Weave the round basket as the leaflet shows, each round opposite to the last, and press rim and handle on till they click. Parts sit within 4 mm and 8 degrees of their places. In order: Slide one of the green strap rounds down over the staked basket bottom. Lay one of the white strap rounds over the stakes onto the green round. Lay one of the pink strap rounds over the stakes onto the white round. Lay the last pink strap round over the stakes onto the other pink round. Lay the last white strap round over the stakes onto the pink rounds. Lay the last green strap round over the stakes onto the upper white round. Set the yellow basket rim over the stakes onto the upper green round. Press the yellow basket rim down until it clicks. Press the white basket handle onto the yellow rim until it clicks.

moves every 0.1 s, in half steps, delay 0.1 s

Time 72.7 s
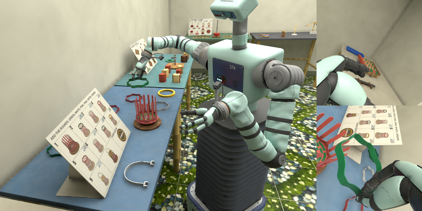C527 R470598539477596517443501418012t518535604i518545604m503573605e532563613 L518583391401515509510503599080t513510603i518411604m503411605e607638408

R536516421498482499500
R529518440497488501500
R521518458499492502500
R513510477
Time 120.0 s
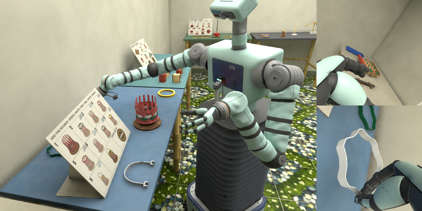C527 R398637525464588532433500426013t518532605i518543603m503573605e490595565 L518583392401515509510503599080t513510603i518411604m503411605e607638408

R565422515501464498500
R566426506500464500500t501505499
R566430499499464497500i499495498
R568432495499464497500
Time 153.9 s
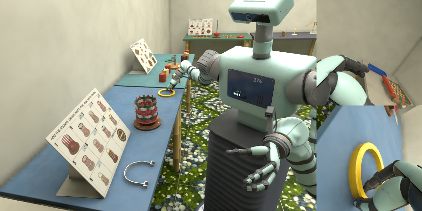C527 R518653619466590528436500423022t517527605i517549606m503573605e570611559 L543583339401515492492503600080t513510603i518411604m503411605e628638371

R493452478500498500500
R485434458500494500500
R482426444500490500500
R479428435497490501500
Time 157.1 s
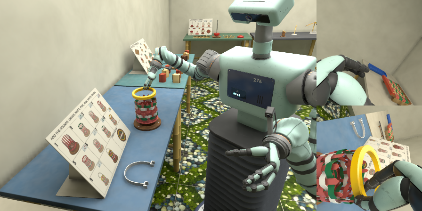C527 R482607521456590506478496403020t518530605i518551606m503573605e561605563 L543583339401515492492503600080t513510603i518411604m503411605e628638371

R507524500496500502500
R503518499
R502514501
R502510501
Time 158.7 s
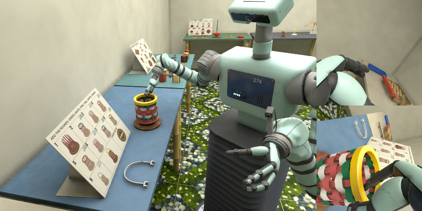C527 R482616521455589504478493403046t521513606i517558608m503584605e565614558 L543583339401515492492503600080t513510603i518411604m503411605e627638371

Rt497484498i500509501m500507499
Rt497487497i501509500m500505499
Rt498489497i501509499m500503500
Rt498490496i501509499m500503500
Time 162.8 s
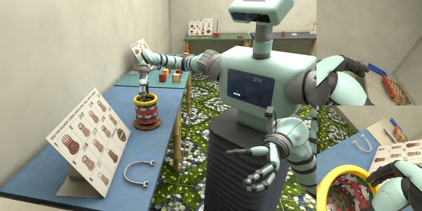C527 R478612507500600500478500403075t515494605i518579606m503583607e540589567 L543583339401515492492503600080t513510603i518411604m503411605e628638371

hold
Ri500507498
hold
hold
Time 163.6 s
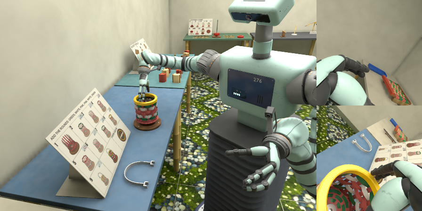C527 R478612507500600500477500403081t516482601i518595602m503598604e540589567 L543583339401515492492503600080t513510603i518411604m503411605e628638371

R503512499
R503512499
R503514499m501498500
R502520501t501501500m501496501
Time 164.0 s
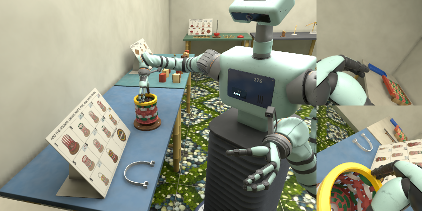C527 R479615507500600499477499403081t515481600i518595602m503600603e541591567 L543583339401514492492503600080t513510603i518411604m503411605e628638371

R502522501t501503501i501503499m502495502 L500498500
R501522503t503506502i501504498m503494503
Rt505511504i502504497m504492504
R501514503t508511504i502502498m504491505
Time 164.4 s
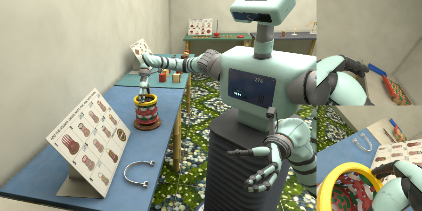C527 R479615507499600498477498403081t515480599i519598600m503600602e541592566 L544583339401514492492503600080t513510603i518411604m503411605e628638371

R502508501
R502496501t510509503i499498502m500497502
R503486499t510509503i498497502m500495501
R503482499t508506502m499494501
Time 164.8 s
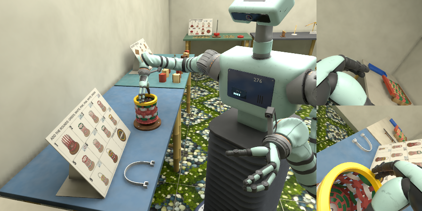C527 R478614507500600499477499403081t522487602i520599600m504599604e541591567 L543583339401515492492503600080t513510603i518411604m503411605e628638371

R503480499t501504502m499496500
R504486501t496503501m499501499
Rt494502501m500503499
Ri500501500m500504499
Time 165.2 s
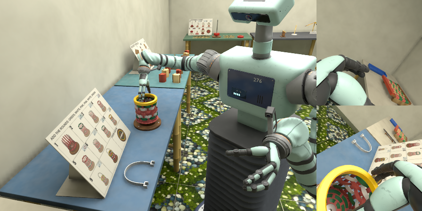C527 R478612507500600500477500403081t524493604i518596601m503595604e540588567 L543583339401515492492503600080t513510603i518411604m503411605e628638371

Rt497500500
R503494499t492503500i500485504m500490501
R503484499t492510500i499480504m500483501
R502474497502498501500t494513500i500482503m500482501
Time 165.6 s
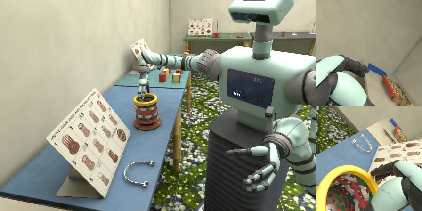C527 R478611507500600500477500403081t517495604i518589604m503592604e540588567 L543583339401515492492503600080t513510603i518411604m503411605e628638371

R498466477501488503500t497512500i500486501m500487501
R494460455501476503500t499511500i500486500m500487500
R492470444501470503500t499509500i500487500m500488500
R491486441501466503500t500507500i500488500m500488500e437486475
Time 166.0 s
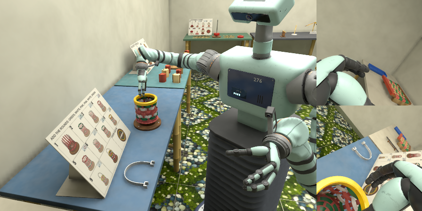C527 R477604501499600501490501400049t513509605i518569605m503573605e533583566 L543583339401515492492503600080t513510603i518411604m503411605e628638371

R491496438501466503500t500507500i500489500m500488500e440486474
R491502438499466504500t500508500i500495500m500488500e441484470
R491508438499466504500t500509500i500495500m500495500e445480470
R492510437499466504500t500503500m500495500e442472464
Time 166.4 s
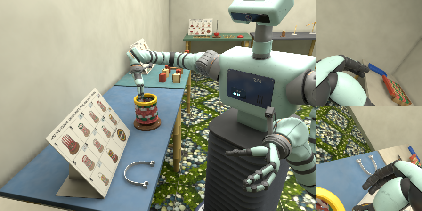C527 R474604487496600501517501401028t513518605i518558605m503559605e520579560 L543583339401515492492503600080t513510603i518411604m503411605e628638371

R492516437499466504500t500504500e443478459
R490516436499466504500t500504499i500497499e445478456
R490518436499466504500t501516496i499490497m500494498
R490520436498466506500t500503499i500498499m500499499
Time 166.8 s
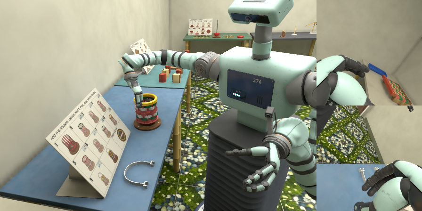C527 R472609472494600500542503409019t513523604i518554605m503556605e507573551 L543583339401515492492503600080t513510603i518411604m503411605e627639371

R490522436498466506500t500497501i500503501m500501500
R490524436499466504500m500502501
R490526433499466504500t500496501
R490526428499466504500
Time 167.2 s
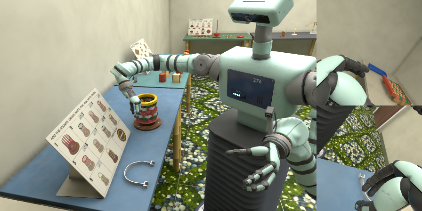C527 R469615458491600499564505424018t513524604i518555605m503555605e495576538 L543583339401515492492503600080t513510603i518411604m503411605e627638371

R490526428499466504500
R490528428501466506500
R490530426501466506500
R489532423498466506500
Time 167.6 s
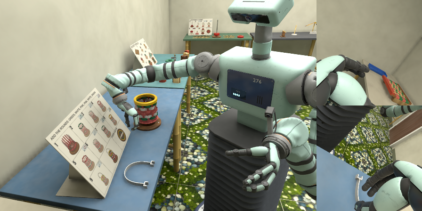C527 R466622442489599497582507444019t513524604i518555605m503555605e487586518 L543583339401515492492503600080t513510603i518411604m503411605e627638371

R490534421498466506500
R489534420501466506500
R488534422501470506500
R490530426499474504500
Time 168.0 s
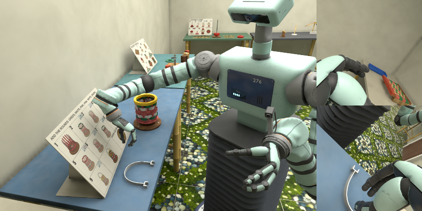C527 R463630424488599494594510467019t513524604i518555605m503555605e483591496 L543583339401515492492503600080t513510603i518411604m503411605e627638371

R493524440499480504500
R495516458499488504500
R499508480
R503502495
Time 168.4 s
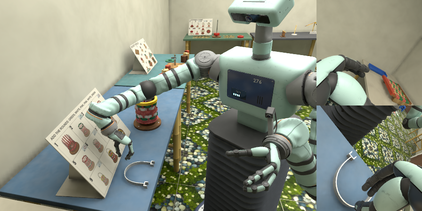C527 R461635412487599493597511480019t513524604i518555605m503555605e485592477 L543583338401515492492503600080t513510603i518411604m503411605e627638371

R502498501499500502500
hold
R502500501
R502510501
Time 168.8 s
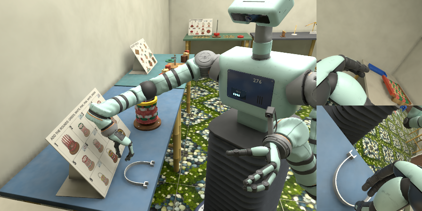C527 R460635412486599492597512480019t513524604i518555605m503555605e485592476 L543583339401515492492503600080t513510603i518411604m503411605e628638371

R503524502
R503538502
R502548504
R501546503
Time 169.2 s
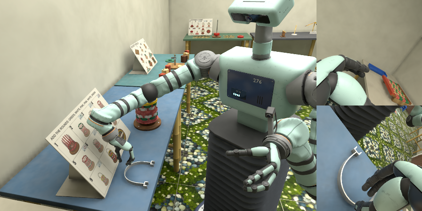C527 R460643412486599492597512480019t513524604i518555605m503555605e486595475 L543583339401515492492503600080t513510603i518411604m503411605e628638371

R502540501
R503528502
R503518502
R502512501
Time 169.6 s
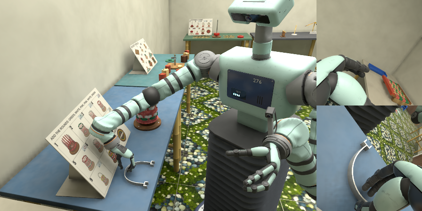C527 R460651413486599492597512480019t513524604i518555605m503555605e488599474 L543583339401515492492503600080t513510603i518411604m503411605e628638371

R502506501
R502502501
hold
hold
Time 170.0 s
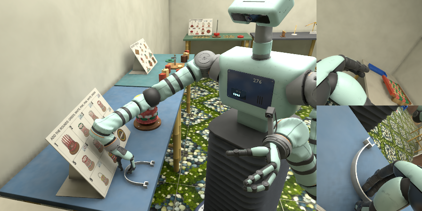C527 R460653413486599492597512480019t513524604i518555605m503555605e489600473 L543583339401515492492503600080t513510603i518411604m503411605e628638371

hold
hold
R502498504
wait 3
Rt500504500i500496500m500495500
hold
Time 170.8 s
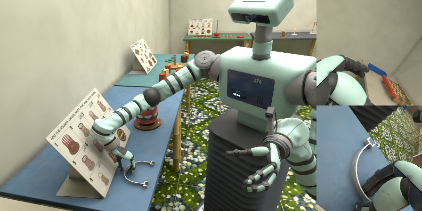C527 R460653413486599492597512480018t513524604i517555605m503555605e489600473 L543583339401515492492503600080t513510603i518411604m503411605e628638371

Rt500504500i500495500m500495500
Rt500504500i500495500m500495500
Rt500504500i500495500m500495500
Rt500504500i500495500m500495500
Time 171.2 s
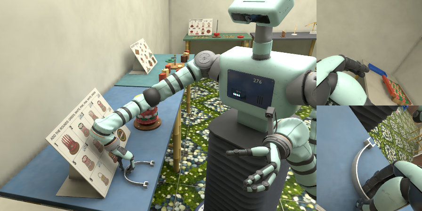C527 R460653413486599492597512480009t513528604i517550605m503549605e489600473 L543583339401515492492503600080t513510603i518411604m503411605e628638371

Rt500504500i500495500m500495500
Rt500504500i500495500m500495500
Rt500503499i500498499m500499499
Rt501510496i500495497m501498498
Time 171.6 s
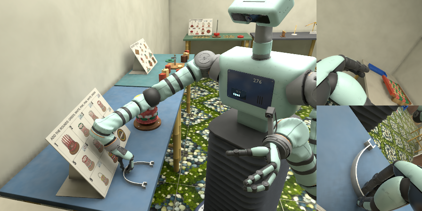C527 R460653413486599492597512480001t513531605i518545606m503544606e489600473 L543583339401515492492503600080t513510603i518411604m503411605e628638371

Rt502516493i499491495m501497497
Ri499491495m501496498
Rt501516494i499489495m500494497
Rt501515495
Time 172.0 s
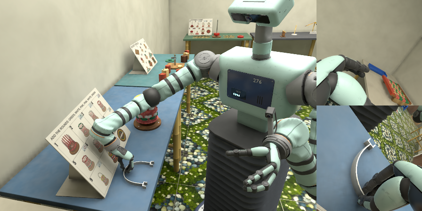C527 R460653413486599492597512480000t513533604i517545605m504545605e489600473 L543583339401515492492503600080t513510603i518411604m503411605e628638371

hold
Rt501515494
hold
R502490501
R502480501
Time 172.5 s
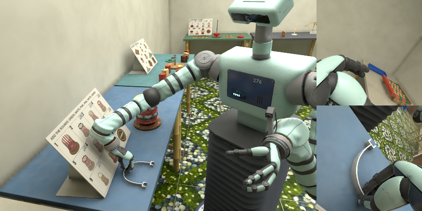C527 R460653413486599492597512480000t513533604i517544605m503544605e489600473 L543583339401515492492503600080t513510603i518411604m503411605e628638371

R504468501501500503500
R504456501501500506500
R504444501503500514500
R506432499504498527500
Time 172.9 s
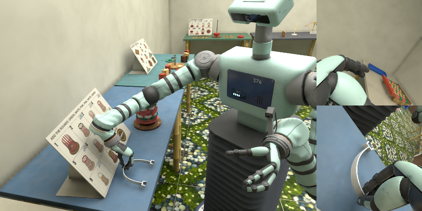C527 R460647413484598493597514480000t513533604i517545605m503544605e488598475 L543583339401515492492503600080t513510603i518411604m503411605e628638371

R509426497504498534500
R509422497505498535500
R508422496506498533500
R508422496506498533500
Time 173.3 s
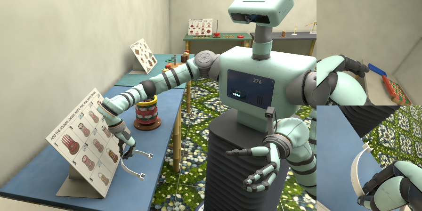C527 R461633412464593495592535481000t513533604i517545605m503544605e484591482 L543583339401514492492503600080t513510603i518411604m503411605e628638371

R508422496505498535500
R507420497505498535500e493460493
R508420498506498533500
R509422497506498533500
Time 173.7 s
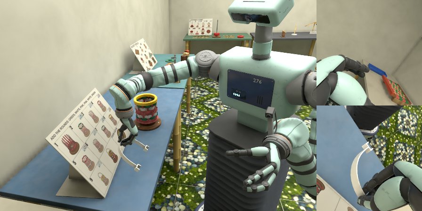C527 R461614411437578498577562485000t513533604i517545605m503544605e481582482 L543583339401514492492503600080t513510603i518411604m503411605e628638371

R507422497505498535500
R505424496505498535500
R507426497505498535500
R507426497505498535500
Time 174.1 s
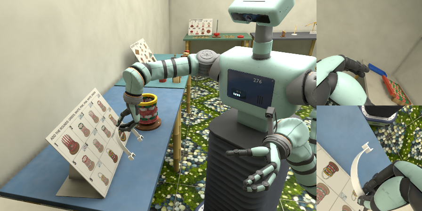C527 R462598411421561499560579488000t513533604i517545605m503544605e480570480 L543583339401514492492503600080t513510603i518411604m503411605e628638371

R507426497505498535500
R507428497505500535500
R505436496506500533500e507464478
R505444496505498532500e507472483
